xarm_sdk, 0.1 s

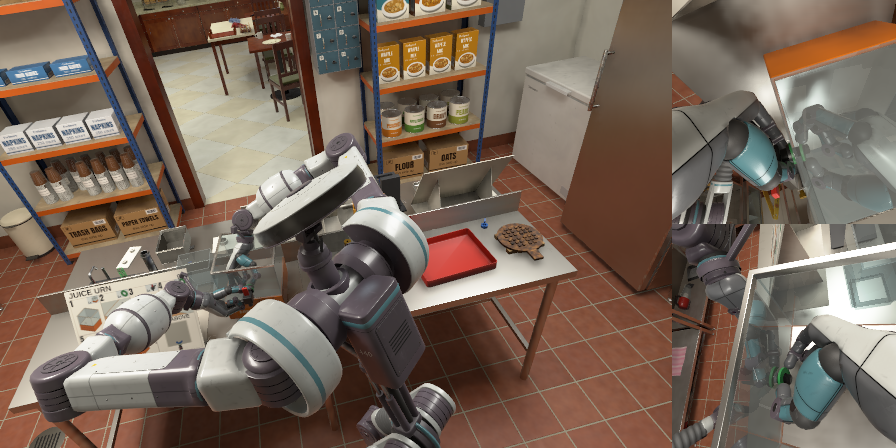R 583 -95 147, -76 24 -60, 62 56 -56, 14, tips 24 33 134, 26 80 135, 9 55 83. L 564 -67 150, -50 -86 -1, 3 -3 100, 9, tips 22 -37 153, 24 -77 154, 9 -56 79. Base. Camera -381 458 1191, 53 -59 -61, -79 -60 -11
right.set_servo_cartesian([583.0, -95.2, 147.2, -137.2, -34.9, 104.0])
right.set_gripper_position(101)
right.move_thumb(24.4, 33.1, 133.7)
right.move_index(26.4, 80.4, 135.4)
right.move_middle(8.5, 54.9, 82.7)
left.set_servo_cartesian([564.0, -67.3, 149.9, 90.4, 2.3, -30.3])
left.set_gripper_position(67)
left.move_thumb(21.9, -36.8, 152.7)
left.move_index(23.6, -76.9, 154.1)
left.move_middle(8.8, -56.3, 78.6)
base.move(0.0, 0.0, 0.0)

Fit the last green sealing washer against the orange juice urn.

right.set_servo_cartesian([583.4, -95.2, 147.3, -137.3, -34.9, 104.2])
right.set_gripper_position(88)
right.move_thumb(24.4, 33.6, 132.7)
right.move_index(26.4, 78.9, 135.4)
right.move_middle(8.5, 54.9, 82.6)
left.set_servo_cartesian([564.2, -67.5, 149.9, 90.4, 2.3, -30.3])
left.set_gripper_position(0)
left.move_thumb(25.3, -58.8, 145.7)
left.move_index(27.7, -53.4, 145.2)
left.move_middle(8.8, -56.3, 78.7)
base.move(-0.1, -0.2, 0.0)
